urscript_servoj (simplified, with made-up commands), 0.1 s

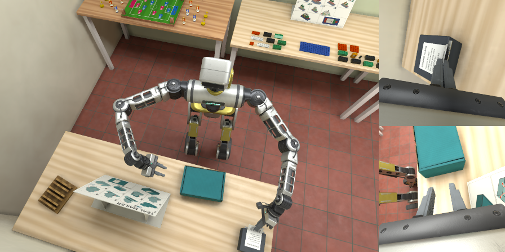R joints 87 63 -88 92 -55 70 -66, 469 -220 940, 2 65 -76, 100 -3 0, 30. L joints 66 44 -60 58 -88 50 -103, 671 300 880, 59 -41 -69, -73 8 -67, 0. Torso joints 359. Base. Camera 767 -1 2188, -42 -9 -90, -15 99 -2
right: servoj([1.5173, 1.0937, -1.5421, 1.6013, -0.9622, 1.2203, -1.1581])
right: rq_move(184)
left: servoj([1.1434, 0.7662, -1.0526, 1.0192, -1.5287, 0.8718, -1.7955])
left: rq_move(255)
set_torso([0.359])
set_base([0.000, 0.000, 0.0000])

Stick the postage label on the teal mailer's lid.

right: servoj([1.5184, 1.0933, -1.5433, 1.6038, -0.9649, 1.2195, -1.1556])
left: servoj([1.1420, 0.7689, -1.0530, 1.0241, -1.5275, 0.8744, -1.7910])
set_base([0.000, 0.000, 0.0001])
